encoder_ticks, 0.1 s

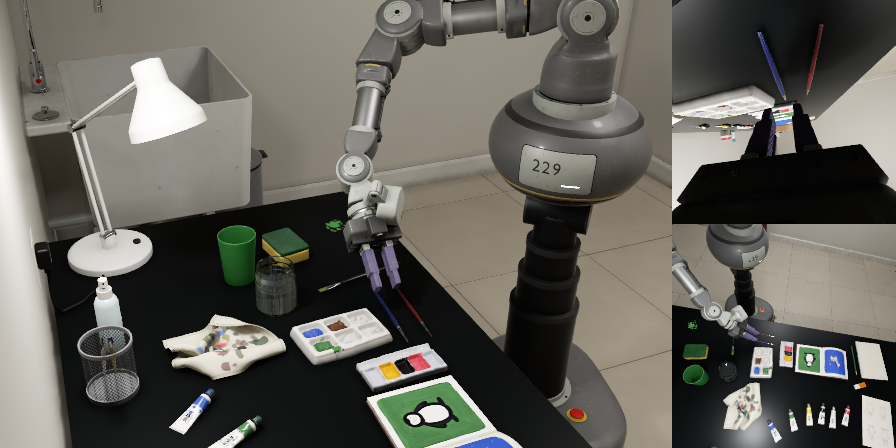R joints 81 94 49 89 -7 24 -107, 497 -232 59, 59 52 -62, -66 75 0, 25. Torso joints 234. Camera 1628 162 831, -80 -35 -48, -40 92 0
2973,3113,2601,3055,1968,2324,832,25,234

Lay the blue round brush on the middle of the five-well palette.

2972,3115,2600,3054,1967,2321,832,25,234
